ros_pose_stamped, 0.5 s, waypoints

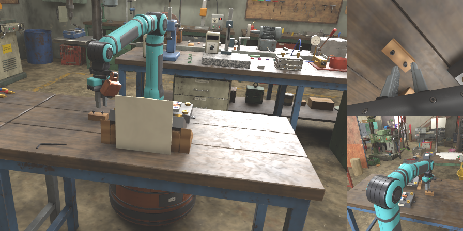R 602 -6 71, 0 0 -100, -94 33 0, 24. Base. Camera 1677 691 524, -88 -30 -36, -34 94 5
pose: {position: {x: 0.6020, y: -0.0057, z: 0.0714}, orientation: {x: -0.578, y: 0.816, z: -0.001, w: 0.001}}
gripper: {position: 0.0240}
base: {forward: 0.0000, left: 0.0000, turn_left: 0.000}

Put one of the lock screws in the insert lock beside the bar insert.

pose: {position: {x: 0.6025, y: -0.0056, z: 0.0401}, orientation: {x: -0.578, y: 0.816, z: -0.001, w: 0.001}}
base: {forward: -0.0001, left: -0.0002, turn_left: 0.000}
